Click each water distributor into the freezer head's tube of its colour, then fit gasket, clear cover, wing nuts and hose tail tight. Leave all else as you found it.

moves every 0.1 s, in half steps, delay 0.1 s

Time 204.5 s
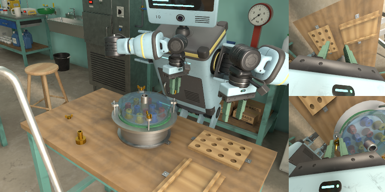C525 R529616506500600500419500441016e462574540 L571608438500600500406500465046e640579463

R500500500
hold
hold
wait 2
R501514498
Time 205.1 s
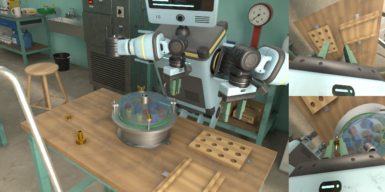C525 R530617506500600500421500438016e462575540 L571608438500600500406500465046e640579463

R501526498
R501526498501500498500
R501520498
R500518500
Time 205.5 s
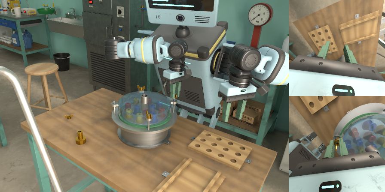C525 R530621506500600500421500438016e462577539 L571608438500600500406500465046e640579463

R500516500
R500510500
hold
R499506502500500500500
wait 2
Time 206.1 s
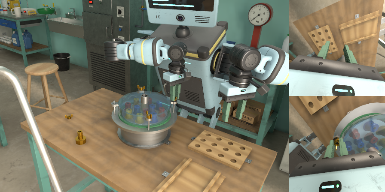C525 R530624506500600500421500438016e461579539 L571608438500600500406500465046e640579463

R500504500500516500500
R500502500500538500500
R500502500500568500500
R500502500500596500500
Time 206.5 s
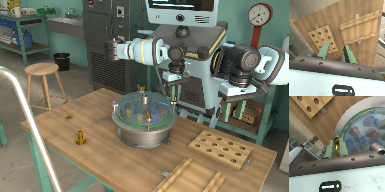C525 R530624506500600500411500454016e461578539 L571608438500600500406500465046e640579463

R500502500500610500500e498478506
R502502501502612501500
R502502501502612501500
R502502501500610500500
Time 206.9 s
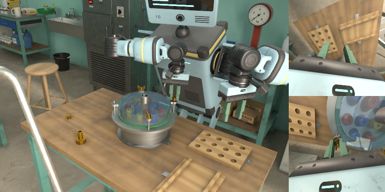C525 R529624506500600500405500532016e461574540 L571608438500600500406500465046e640579463

R503502499500610500500
R503500499501610498500e502474507
R503500499501612498500
R503500499500612500500 L501500498
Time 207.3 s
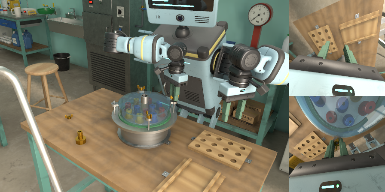C525 R529624506500600500459500591016e462570541 L571608438500600500406500465046e640579463

R503500497500612500500
R503500497501610498500
R503500497500610500500e508472507
R504500495500612500500
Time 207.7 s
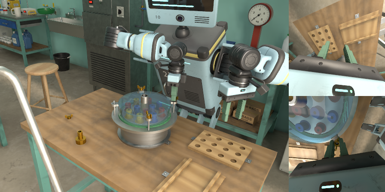C525 R529624506500600500539500592016e462565543 L571608438500600500406500465046e640579463

R504500495500612500500
R504500495498612499500e511466510
R502500494498612499500
R502500494500610500500
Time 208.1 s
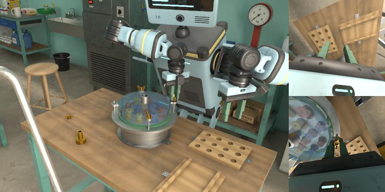C525 R530624507500600500594500533016e464558545 L571608438500600500406500465046e640579463

R502500494500610500500e517464512
R500500494498612499500
R500500494498612499500
R500500494500612500500
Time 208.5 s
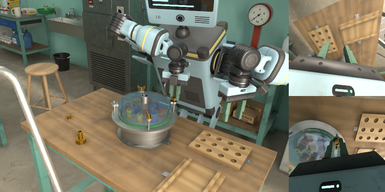C525 R530624507500600500588500453016e467551547 L571608438500600500406500465046e640579463

R498500493500612500500
R498500493500610500500e530458516
R498500493500610500500
R497500495499604502534
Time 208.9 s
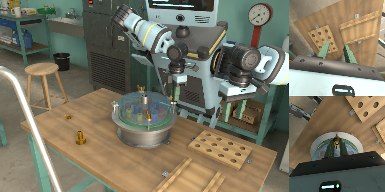C525 R530624507501600500526500403016e473543550 L571608438499600500406500465046e640579463

R497500495499566502500
hold
R500500500500504500500
hold
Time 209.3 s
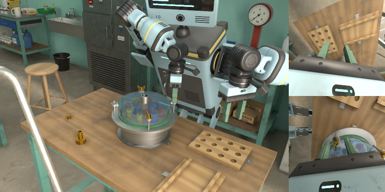C525 R530624506500600500487500401051e477538552 L571608438500600500406500465046e640579463

hold
hold
hold
R500476500
R500454500
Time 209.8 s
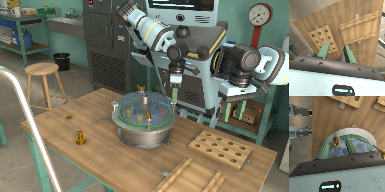C525 R530624506500600500486500401050e477538552 L571608438500600500406500465046e640579463

R500448500e487494513
R500456500500494500500e480506504
R500474500500460500500e470526490
R500492500500424500500e462548475
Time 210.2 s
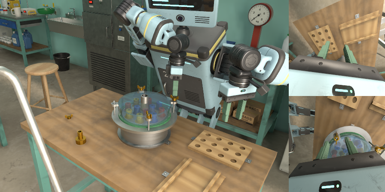C525 R530614506500600500488500401050e475537555 L571608438500600500406500465046e640579463

R500502500500406500500e465554472
R498500499500404500500
R500500500500404500500
R497500501500408500493
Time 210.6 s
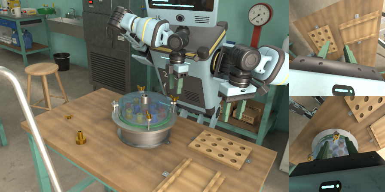C525 R530613506500600500549500413050e468547550 L571608438500600500406500465046e640579463

R480500504500426500500
R457500509500448500500
R428500515500460500500
R408500518500462500500
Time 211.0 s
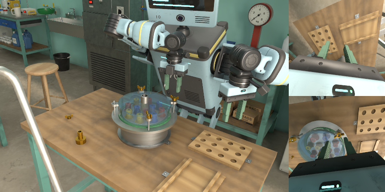C525 R525613507500600500588500452043e462552549 L571608438499600500406500465046e640579463

R399500520500460500500
R395500520500460500500
R395500520500462500500e429520563
R394500522500462500500
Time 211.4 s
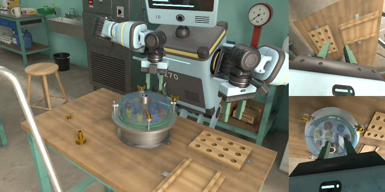C525 R504613511501600500598499479043e445558560 L571608438499600500406500465046e640579463

R394500522499460502500
R395500520499460502500
R393500520500462500500
R393500520500462500500
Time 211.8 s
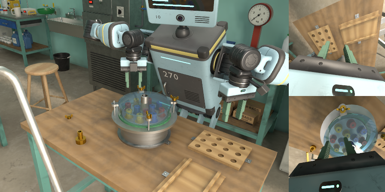C525 R481613516500600499600500509043e432563574 L571608438499600500406500465046e640579463

R392502522499460502500e468522561
R394500522499460502500e471520562
R395502520500460500500e476524555
R395508520500460500500e480526548
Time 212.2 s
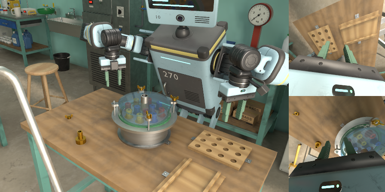C525 R458613520500600499593500537043e424569588 L571608438499600500406500465046e640579463

R396520521501460503500e483526547
R401532520499460502500e486524542
R406546518499460502500
R408556517500462500500
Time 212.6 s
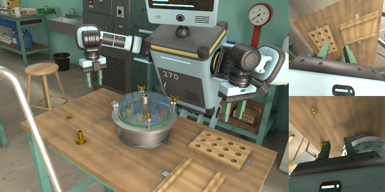C525 R436617524500600500578500562043e420575598 L571608438499600500406500465046e640579463

R413560516500462500500
R417566517499460502500
R417568517499460502500
R421568516499460502500
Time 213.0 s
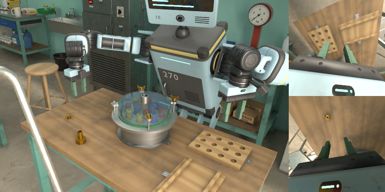C525 R417630528500600500557500582043e417582604 L571608438500600500406500465046e640580463

R439570512499460502500
R460570508500460500500
R480562504500460500500
R494546500499464502500e500512500
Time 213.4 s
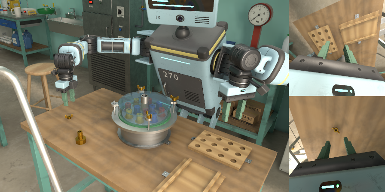C525 R403645531500600500531500595043e417589606 L571608438500600500406500465046e640580463

R500524500499478502500e500502500
R501506498
hold
hold
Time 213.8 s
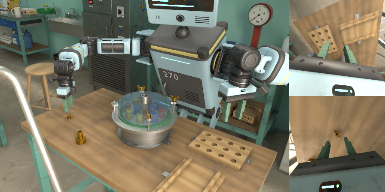C525 R403651531500600500514500599043e417591606 L571608438500600500406500465046e640579463

hold
R494516504501496498489
R489534507501494498500
R489546507500496500500
R495548503
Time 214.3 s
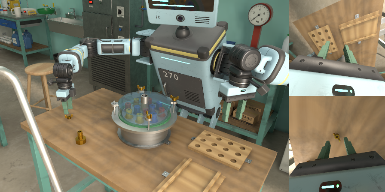C525 R401656532501600500511500599043e417593606 L571608438500600500406500465046e640579463

R497544501500498500500
R500536500
R500520500
hold
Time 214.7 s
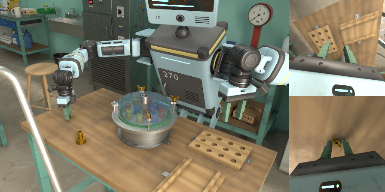C525 R401665532501600500510500600032e417596605 L571608438500600500406500465046e640579463

hold
R500500500498500499475
hold
R500500500500500500500
hold
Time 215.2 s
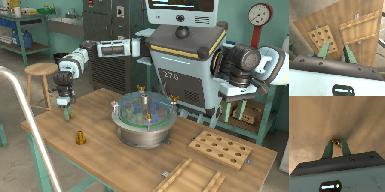C525 R401665532501600500510500600018e417597606 L571608438500600500406500465046e640579463

hold
hold
R501478498 L490502518
R503454497500498500500 L477502539500498500500
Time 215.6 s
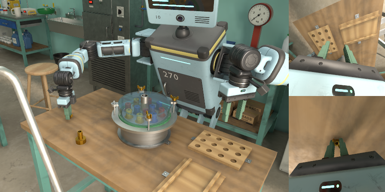C525 R401665532501600500510500600016e417597606 L571608438500600500406500465046e640579463

R510438495500486500500 L463504562500484500500
R520434490500472500500 L454506578500470500500e477482493
R533436483500464500500 L446506588500462500500e470476490
R541440478500464500500 L445504592502460501500
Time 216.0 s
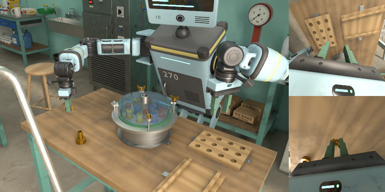C525 R404651530500600499496501600016e417592606 L562609452500600499412500452046e637578461

R544444474500464500500 L447506592503460499500
R547444473500464500500e504472476 L445506592502462501500
R546444475500464500500e505468478 L445506592502462501500
R546444475500464500500 L445506592502460501500
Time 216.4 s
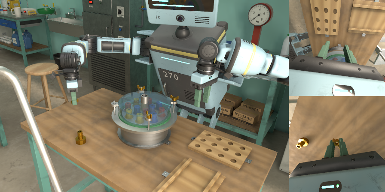C525 R413639525500600500469500595016e417587602 L550611472500600500430500429046e627573458

R546444475500464500500 L445506592502460501500e422460496
R546444475501464498500 L445506592502460501500
R544444474501464498500 L446506588500460500500
R547446473500464500500 L449506585500460500500
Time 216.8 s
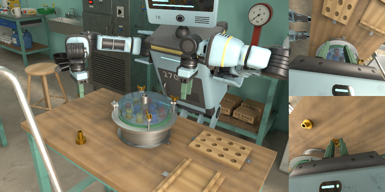C525 R423627520501600500444501583016e419582596 L539612492500600500454500411046e610564457

R549450472500466500500 L459508569502460501500
R554454471500466500500 L471510550502460501500e451472514
R559462469500464500500 L482516530502460501500
R562470465500464500500 L491520516502456501500
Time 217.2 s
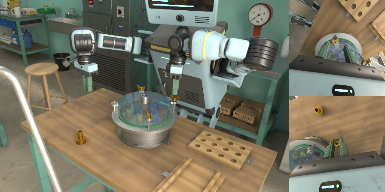C525 R434616513500600500425500566016e421577588 L531614505500600500482500402046e594557459

R564482464500464500500 L496514507502438501500
R567490463500464500500 L497504501500416500500e505476510
R567496463498464499500 L500500500500406500500
R566498465498466499500e525490456 L500500500500404500500
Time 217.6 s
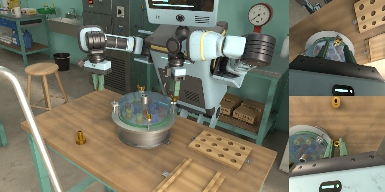C525 R448613506500600500410500543016e426574578 L529616506500600500533500406046e592554461

R562502465500466500500 L500500500501402498500
R556504470500464500500 L501500498501402498500e503490505
R539514477498464499500 L500500500502404501500e502498501
R523522488498466499500 L500500500502404501500e503504497
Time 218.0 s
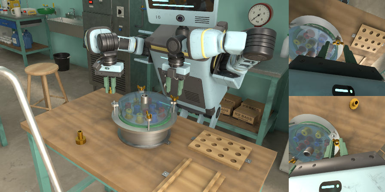C525 R461613499500600500402500517016e431573569 L530617506500600500587500451046e593550463

R509516497500480500500 L500500500501402498500
L500500500501410498500
L500498500500444500500
R500500500500500500500 L500500500500480500500
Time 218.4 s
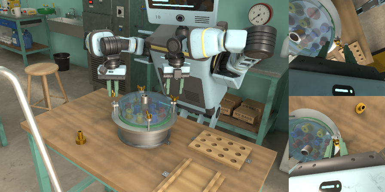C525 R463616498500600500400500505016e432574567 L530616506500600500599500515046e593548464

hold
L500500500500500500500
hold
hold
L502514501500500500505
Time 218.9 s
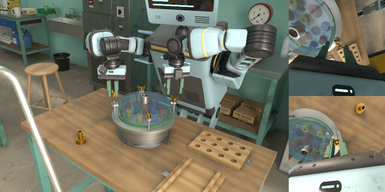C525 R463616498500600500400500505016e432575567 L530617506500600500598500519046e594548464

L506530500
L505536497
L503532499
L500520500
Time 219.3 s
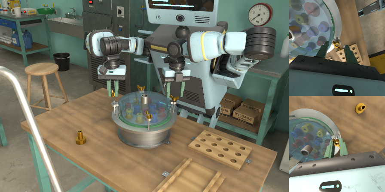C525 R463616498500600500400500505016e432575567 L531621506500600500598500520051e593550463

hold
hold
hold
R500512500
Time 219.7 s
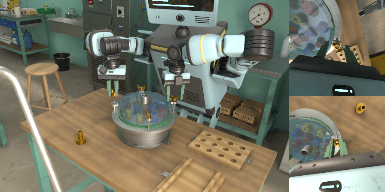C525 R463616498500600500400500505016e432574567 L531624506500600500598500519051e592551463

R502522501
R502524501
R503520499
R502518501
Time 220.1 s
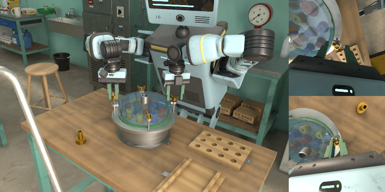C525 R463620498500600500400500505016e432576567 L530624506500600500598500519051e592551463

R500516500
R498514499
R500514500
hold
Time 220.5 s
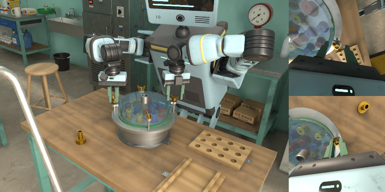C525 R463623498500600500400500505016e431578567 L531624506500600500598500519051e592551463

hold
hold
R500502500502516501500
R498502499502538501500
R500502500500568500500
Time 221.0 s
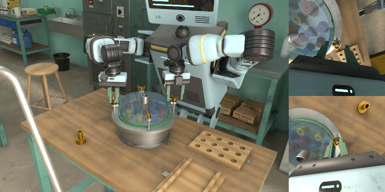C525 R463624498500600500400500509016e431578566 L531624506500600500598500519051e592551463

R500502500500596500500
R500502500500608500500e501486503 L500500500
R500502500500610500500
R501502498500610500500
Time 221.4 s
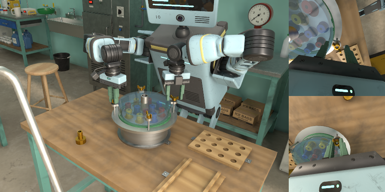C525 R463624498500600500425500566016e431577567 L530624506500600500598500519051e592551463

R501502498501610498500
R501502498501610498500
R501500498500610500500e502484501
R499500496500610500500
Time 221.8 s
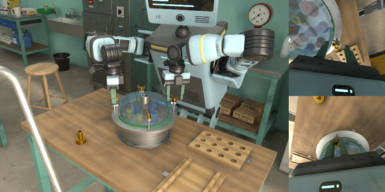C525 R463624498500600500497500600016e432575567 L531624506500600500598500519051e592550463

R499500496500612500500
R499500496500612500500
R499500496500610500500e507480498
R497500495500610500500
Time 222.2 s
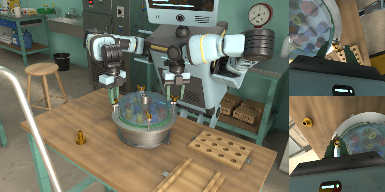C525 R463624498500600500572500570016e432572568 L531624506500600500598500519051e592551463

R497500495500610500500
R497500495500610500500
R496500494500612500500
R496500494500612500500e506482500
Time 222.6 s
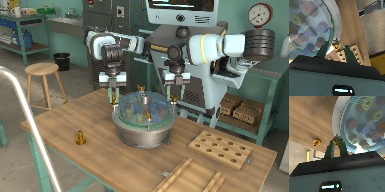C525 R464624498500600500600500496016e433569568 L531624506500600500598500519051e592551463

R496500494499610502500
R496500494499610502500
R495500496499612502500
R495500496499612502500e510474501
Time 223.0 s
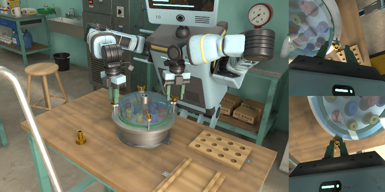C525 R464624498501600500565500424016e434566568 L531624506500600500598500519051e592551463

R493500496500610500500
R495500496502610501500
R494498498501612503500
R494498498501612503500
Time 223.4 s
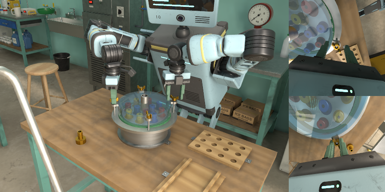C525 R464624498501600500489500401016e436561569 L531624506500600500598500519051e592551463

R494498498501602503534
R494498498499564502500
R494498498500524500500
hold
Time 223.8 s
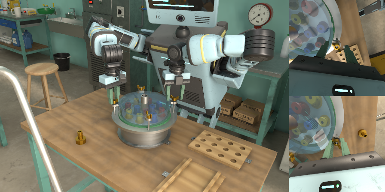C525 R463624498500600500429500430030e437558569 L531624506500600500598500519051e592551463

hold
hold
hold
hold
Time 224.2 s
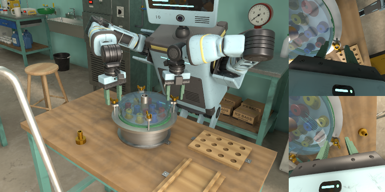C525 R463624498501600500427501431050e437558569 L531624506500600500598500519051e592551463

R500500500499458502500e500500500 L500500500500498500500
R502500501500414500500 L500500500500494500500
R502500501500396500500 L500500500500492500500
R500502500500396500500 L500500500500492500500
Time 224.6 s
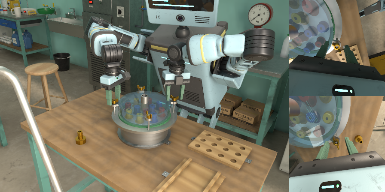C525 R463624498500600500461500408050e437559569 L531624506500600500598500522051e592550463

R500502500500396500500 L500500500500490500500
R500500500500396500500 L500500500500490500500
R500500500500396500500e493514502 L500500500500492500500
R500500500500394500500 L500500500500492500500
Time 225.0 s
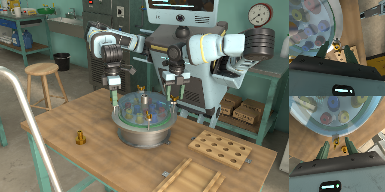C525 R463624498500600500536500407050e435564568 L531624506500600500596500529051e592550463

R500500500500394500500 L500500500500492500500
R500502500500396500500 L500500500500492500500
R500500500498396499500e496510501 L500500500500492500500
R502500501498396499500 L500500500500492500500
